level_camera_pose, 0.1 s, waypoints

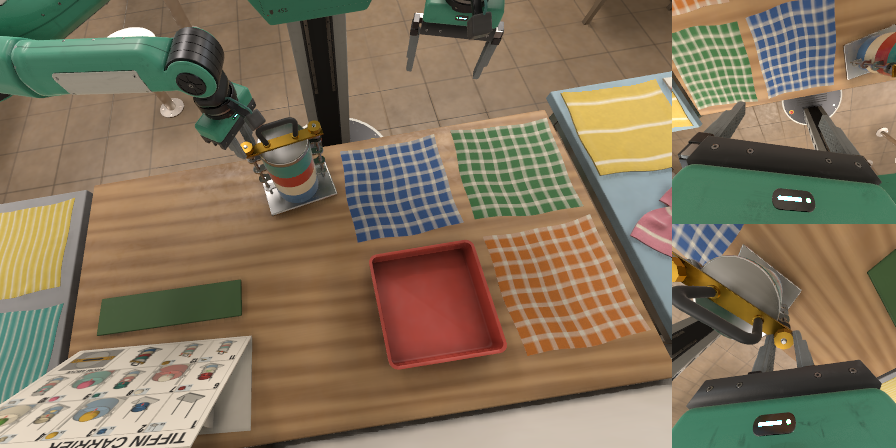R -228 533 384, 0 100 0, -44 0 -90, 26. L 170 432 470, -1 100 0, -98 -1 22, 110. Base. Camera 763, -6 93 36, 100 6 0
R443633346500600500456500410026 L542608368499600500402499522110 B500500500

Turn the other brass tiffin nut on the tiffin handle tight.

R443633346500600500443501418024 L543608368499600500402499521110 B500499500
